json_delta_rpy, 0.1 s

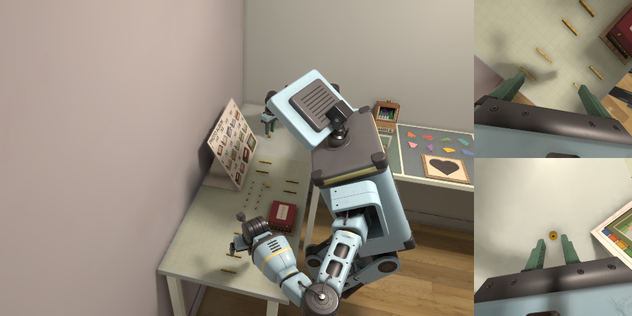R 372 -646 45, 1 1 -100, 62 78 1, 32. L 407 259 113, 14 -32 -94, -92 -38 -1, 106. Base. Camera 333 1130 1222, 10 -78 -61, -99 -13 0

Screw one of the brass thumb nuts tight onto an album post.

{"right": {"position": {"x": -0.9, "y": -0.1, "z": -1.8}}}
